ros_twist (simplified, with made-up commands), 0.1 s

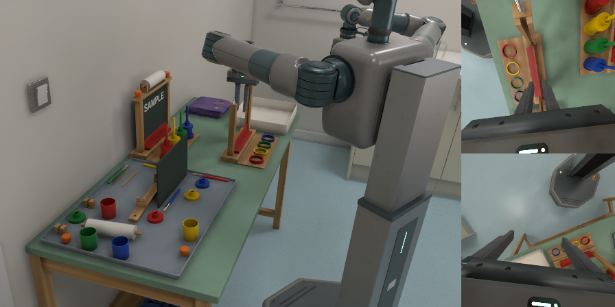R 423 -385 1110, 1 0 -100, 0 100 0, 128. L 676 -56 952, 1 0 -100, 84 54 1, 22. Base. Camera -665 1206 1671, 66 -60 -46, -65 -76 6

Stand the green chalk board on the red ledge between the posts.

right_twist: {linear: {x: 0.000, y: 0.000, z: 0.000}, angular: {x: 0.00, y: 0.00, z: 0.00}}
right_gripper: {position: 0.128}
left_twist: {linear: {x: -0.030, y: 0.082, z: 0.186}, angular: {x: 0.00, y: 0.00, z: 0.00}}
left_gripper: {position: 0.022}
cmd_vel: {linear: {x: 0.000, y: 0.000}, angular: {z: 0.00}}
